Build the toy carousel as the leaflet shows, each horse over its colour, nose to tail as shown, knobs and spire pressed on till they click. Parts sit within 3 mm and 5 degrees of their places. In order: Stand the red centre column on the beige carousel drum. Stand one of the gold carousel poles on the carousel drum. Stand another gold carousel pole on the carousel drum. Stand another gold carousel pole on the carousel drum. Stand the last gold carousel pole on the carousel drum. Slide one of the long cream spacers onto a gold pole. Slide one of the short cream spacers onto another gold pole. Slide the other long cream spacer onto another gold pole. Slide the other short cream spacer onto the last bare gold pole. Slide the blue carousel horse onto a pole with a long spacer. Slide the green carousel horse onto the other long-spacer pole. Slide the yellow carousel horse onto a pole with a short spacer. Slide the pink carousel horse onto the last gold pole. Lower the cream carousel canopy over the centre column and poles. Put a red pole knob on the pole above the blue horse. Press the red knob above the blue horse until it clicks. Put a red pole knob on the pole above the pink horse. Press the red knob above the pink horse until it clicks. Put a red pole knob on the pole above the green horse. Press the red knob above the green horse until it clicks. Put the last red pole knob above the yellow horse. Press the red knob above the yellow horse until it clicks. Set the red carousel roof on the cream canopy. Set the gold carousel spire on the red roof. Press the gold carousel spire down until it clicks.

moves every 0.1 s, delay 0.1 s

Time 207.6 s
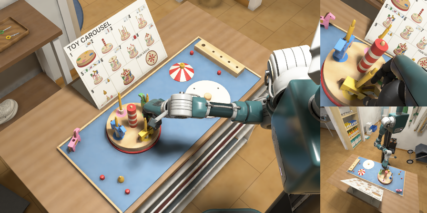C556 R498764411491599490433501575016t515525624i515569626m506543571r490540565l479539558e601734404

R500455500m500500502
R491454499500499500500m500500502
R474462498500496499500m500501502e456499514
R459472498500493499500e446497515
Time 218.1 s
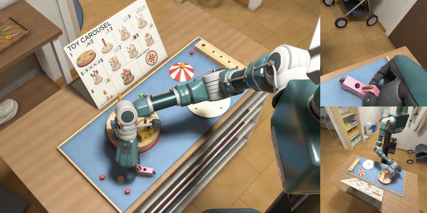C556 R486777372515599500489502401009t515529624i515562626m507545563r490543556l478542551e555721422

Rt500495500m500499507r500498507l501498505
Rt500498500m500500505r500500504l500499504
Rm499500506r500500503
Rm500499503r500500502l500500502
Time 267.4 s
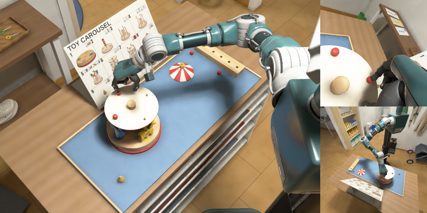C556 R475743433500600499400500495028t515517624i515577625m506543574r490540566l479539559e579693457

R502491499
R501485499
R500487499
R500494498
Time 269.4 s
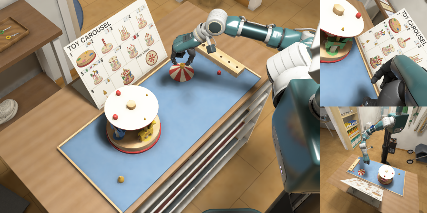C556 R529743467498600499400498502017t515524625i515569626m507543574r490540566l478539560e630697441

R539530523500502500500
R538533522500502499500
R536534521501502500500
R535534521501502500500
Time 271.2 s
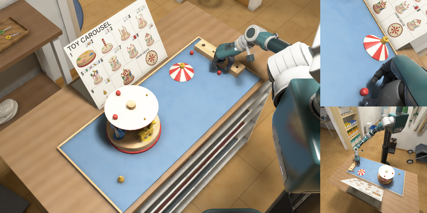C556 R572782494496600500401496511017t515524625i515569626m507543574r490540566l478539560e634706428

hold
hold
hold
R500508499
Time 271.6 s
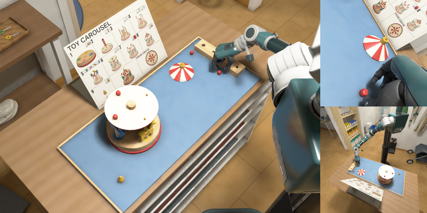C556 R571782495496600500401496511017t515524625i515569626m507543574r490540566l478539560e634706428

R501516499500500501500
R500517499
R499512499
R499506499
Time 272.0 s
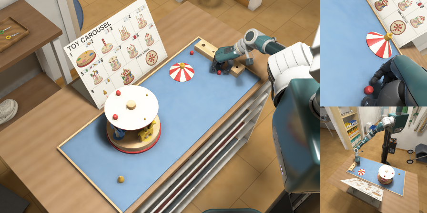C556 R571788495495600499401495511017t515524625i515569626m507543574r490540566l478539560e631709428

hold
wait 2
Rt500506500i500494500
hold
Rt499505500i500494500
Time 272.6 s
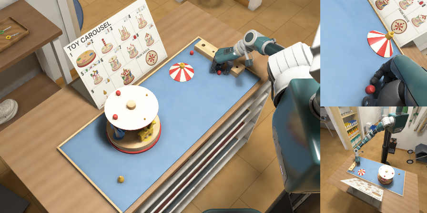C556 R571789495495600500401495511013t515527625i515566626m507543574r490540566l478539560e630710428

Rt500505500i501494500
Rt500505500i501494500
Rt500505500
Rt500504498i500495498r500500499l501500499
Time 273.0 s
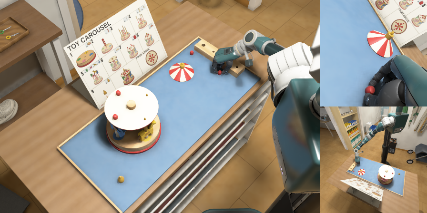C556 R571789495495600500401495511006t515532625i516561626m507543574r490540566l478539560e630710428

Rt501505498i501494498m500500497r500500497l501500497
hold
Rm500500497r500500497l500500497
R498492498m500500497r500500497
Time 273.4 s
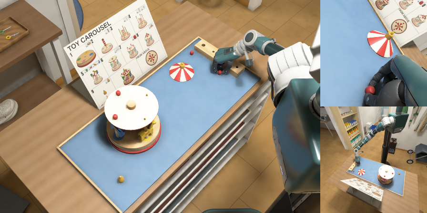C556 R571789495495600500401495511005t515532624i516560626m507544571r490540563l479539557e630710428

R495481496
R486474489m500500497r500501498l500501498
R473475478500499500500
R463477471
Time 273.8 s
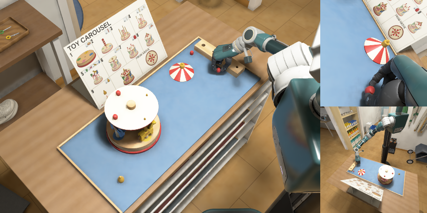C556 R568781492496600500401496510005t515532624i516560626m507544568r490540560l478540555e634707427

R460478469500499500500
R459478469500499501500
R460478469500499501500
R460478468
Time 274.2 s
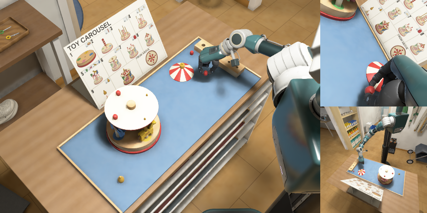C556 R551771479496600500400496509005t515532624i516560626m507544567r490541560l478540554e637705426

R459478468500499500500
R459477469499498501500
R460478469
R460478468
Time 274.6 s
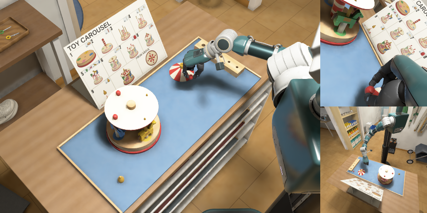C556 R535761465496600499400496507005t515532624i516560626m507544567r490541560l478540554e634706428

R460477468500499500500
R460477468
R460478468500499500500
R460478468500498501500
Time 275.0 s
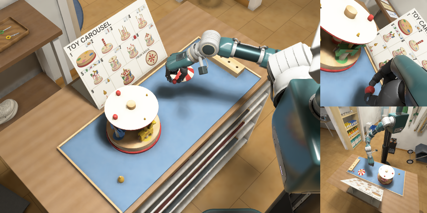C556 R518752452496600499400496506005t515532624i516560626m507544567r490541560l478540554e625710433

R460477469
R462478470
R465480471500499500500
R472487476
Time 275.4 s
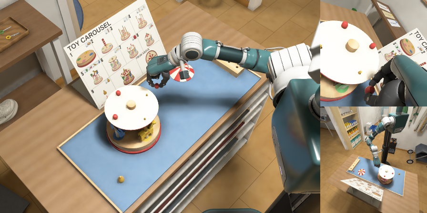C556 R501743439495600499400496505005t515532624i516560626m507544567r490541560l478540554e610713437

R481499484
R491506491
hold
R501500498
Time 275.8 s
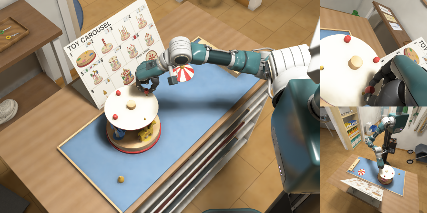C556 R494742433496600499400496504005t515532624i516560626m507544567r490541560l478540554e600715439

hold
hold
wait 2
R502500499
hold
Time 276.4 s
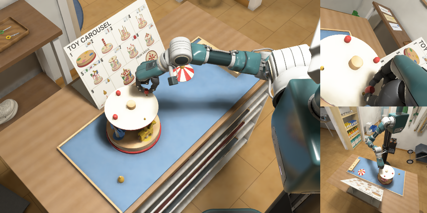C556 R494742433495600499400495504005t515532624i516560626m507544567r490541560l478540554e600715438

hold
R501499499
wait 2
R501502498502500498500
R500504498503500497500
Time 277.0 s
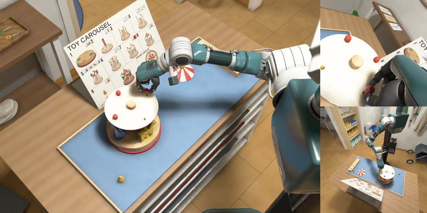C556 R494742433496600500400496504005t515532624i516560626m507544567r490541560l478540554e600715438

R500505499
R500505499501500500500
R501505499
R501504499
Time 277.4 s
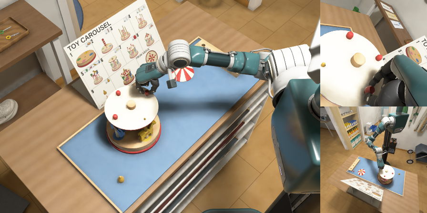C556 R494745433498600502400498504005t515532624i516560626m507544567r490541560l478540554e599715439

hold
hold
R501500498
hold
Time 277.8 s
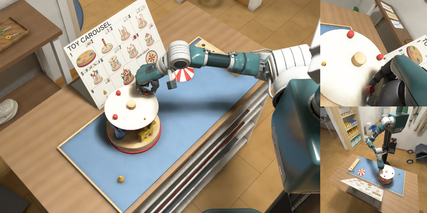C556 R494746433498600502400498504005t516532624i516560626m507544567r490541560l478540554e599715438

hold
R501499499
Rt500503499i500497499
R501500499t499500500i500499500
Rt500499500i500501500
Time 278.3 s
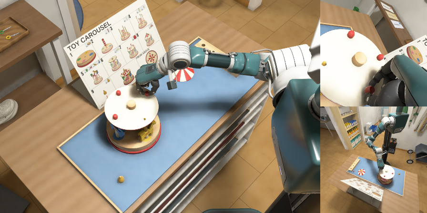C556 R494746433498600502400498504006t515531624i516561626m507544567r490541560l478540554e599716438

R501499499t500498500i500502500
Rt501498500i500502500
R501498499t501497500i500503500
R502493499t500492500i500509500m500500502r500500502l500500502
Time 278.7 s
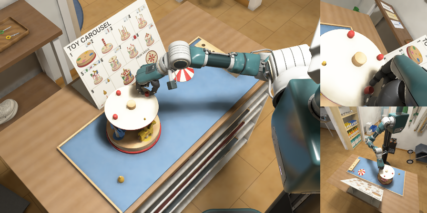C556 R494746433498600502400498504009t516529625i516563626m507544567r490541560l478540554e599716438

R504485499t499488500i499513500r500500503
R510484498499500499500t499491500m500500502r500501503
R518491498498500498500m500500505r500500502l500500502
R520499498498500498500r500500502
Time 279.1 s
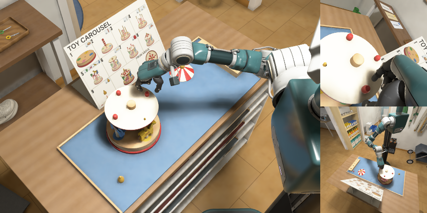C556 R497741432499600501400499504026t515518625i515575626m507544570r490541563l478540556e600714439

R515504498r500500502
R508507499r500500502l501500501
R503508499
R501509499
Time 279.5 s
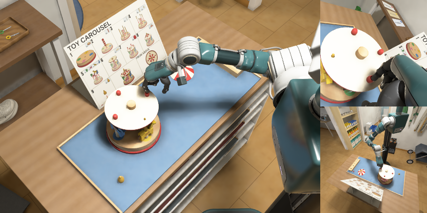C556 R502743432500600500400500504028t515517625i515576626m507544574r490541565l478540558e606714438

R502512499l500499501
R503513499i500501500
hold
R499498500
